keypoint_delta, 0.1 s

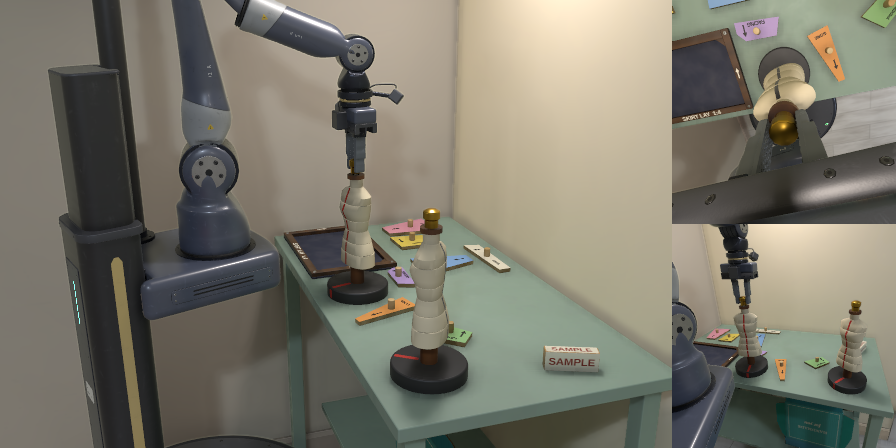R 32 351 1455, 0 100 0, 36 0 -93, 27. Base. Camera 638, -1 31 95, 100 2 0

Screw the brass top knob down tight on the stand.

R501500500495500514506500486 B500500500
